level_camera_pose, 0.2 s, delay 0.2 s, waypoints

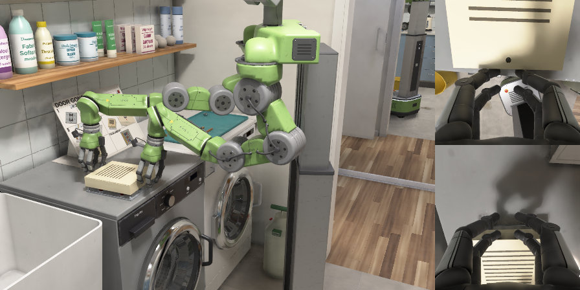R -473 663 1591, -5 100 3, 39 -1 92, 24, tips 18 -20 147, 18 20 146, -18 20 147, -18 -21 147. L -247 670 1494, -19 98 8, 40 0 92, 24, tips 18 20 147, 18 -20 146, -18 -20 146, -18 20 146. Base. Camera 1573, 0 34 94, 100 0 0
R382666648495600503539499592024t500500500i500500500m500500500r500500500 L438668623481598508540500592024t500500500i500500500m500500500r500500500 B500500500

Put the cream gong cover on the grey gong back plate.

R383668647495600503539499592024m500500499r500500499 L438668624480597509539500592025t502500500i500499500
